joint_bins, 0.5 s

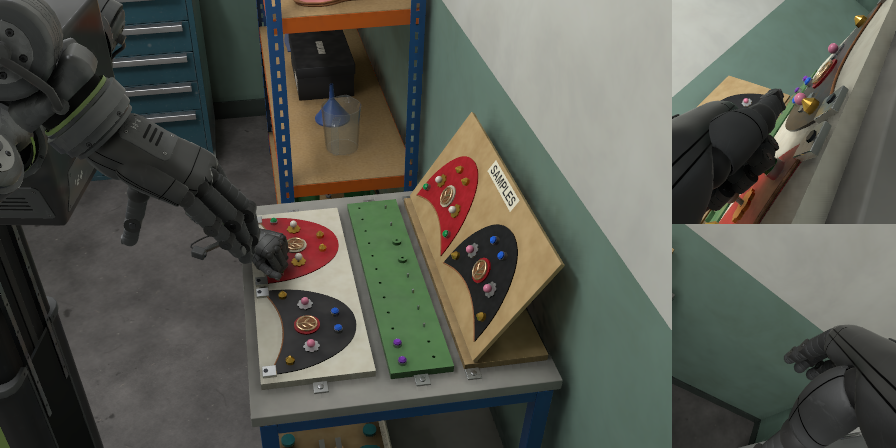R joints 37 122 -8 118 116 -70 21, 362 -390 546, 0 0 -100, 100 0 0, 81, tips 13 -10 103, 18 89 104, 3 90 105, -11 90 102, -24 88 86. L joints -30 31 -17 100 -20 10 27, 345 188 -10, 53 -17 -83, -66 52 -54, 0, tips 45 -84 66, 20 -40 48, 4 -38 46, -10 -35 39, -24 -36 37. Torso joints 904. Base. Camera 517 -871 923, -6 80 -60, 100 5 -2

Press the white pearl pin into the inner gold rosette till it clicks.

130 127 126 128 128 128 127 255 128 128 128 128 128 128 128 128 128 128 128 128 128 128 128 142 146 128 126 138 122 141 0 128 128 128 128 128 128 128 128 128 128 128 128 128 128 128 129 128 128 128
